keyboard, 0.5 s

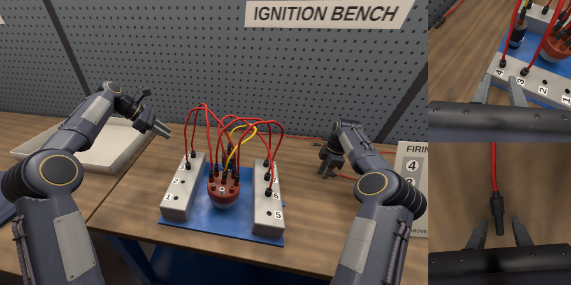R 479 566 538, 0 100 0, -24 0 -97, 41. L -180 374 559, 69 71 10, 15 0 -99, 28. Base. Camera 1433, 0 60 80, 100 0 0

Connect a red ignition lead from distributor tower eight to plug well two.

R> d1 f3 x40
